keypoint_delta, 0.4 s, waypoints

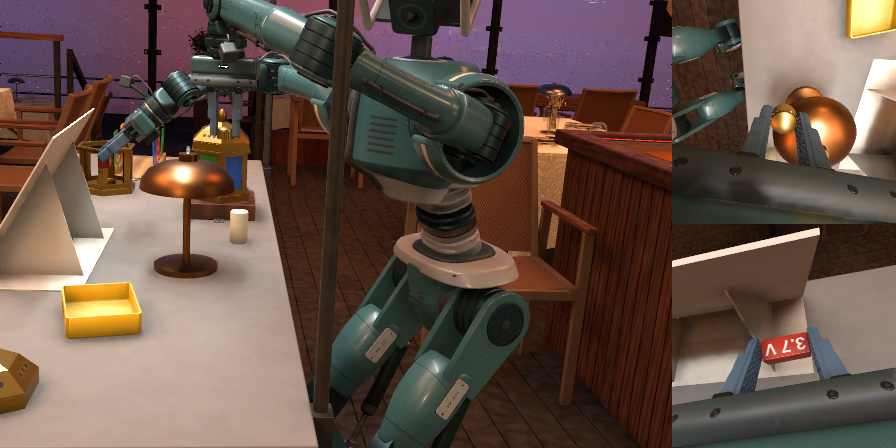R -468 309 1729, -73 67 -14, -20 0 98, 51. L -178 199 1418, 2 100 0, -100 2 6, 27. Base. Camera 485, 2 24 97, 100 -6 0

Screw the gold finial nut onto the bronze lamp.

R500500500498500510502500490 L445504564526499494471501509 B500500500
